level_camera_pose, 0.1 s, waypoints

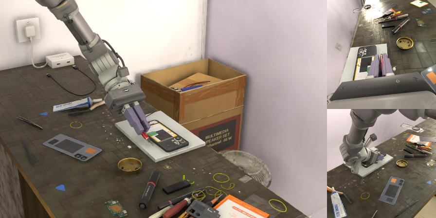R -50 613 1116, 50 56 -66, -79 0 -61, 10. Camera 667, 0 45 89, 100 -1 0
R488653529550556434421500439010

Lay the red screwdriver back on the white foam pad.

R487655529550556434420500440010
